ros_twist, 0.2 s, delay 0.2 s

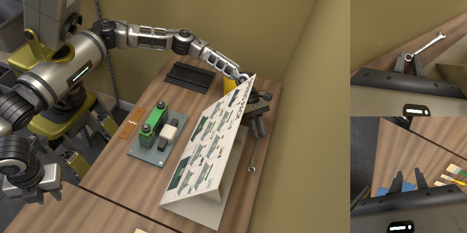R 286 -353 166, 0 0 -100, 77 64 0, 32. L 710 223 17, 57 -48 -67, -64 -77 0, 20. Base. Camera 677 -447 823, -27 57 -78, 89 46 2

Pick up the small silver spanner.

right_twist: {linear: {x: 0.000, y: 0.000, z: 0.000}, angular: {x: 0.00, y: 0.00, z: 0.00}}
right_gripper: {position: 0.032}
left_twist: {linear: {x: -0.005, y: 0.016, z: 0.035}, angular: {x: 0.00, y: 0.00, z: 0.00}}
left_gripper: {position: 0.000}
cmd_vel: {linear: {x: 0.000, y: 0.000}, angular: {z: 0.00}}
